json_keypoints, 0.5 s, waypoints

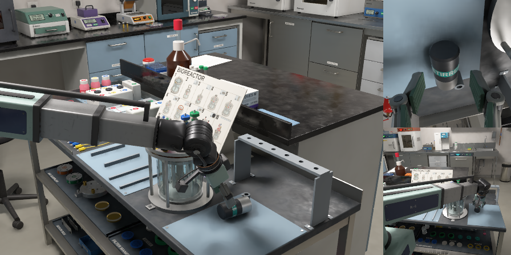R 684 -404 860, 44 8 -90, 15 98 16, 58. Base. Camera -18 -1214 1501, 55 75 -38, 80 -60 -2
{"arm": {"points": [630.9, -412.7, 967.3, 677.5, -441.9, 853.7, 689.6, -365.5, 866.0]}, "base": [0.0, 0.0, 0.000]}

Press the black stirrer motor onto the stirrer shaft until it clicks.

{"arm": {"points": [644.9, -410.1, 920.4, 691.5, -439.1, 806.7, 703.4, -362.7, 819.1]}, "base": [-0.1, 0.3, 0.000]}
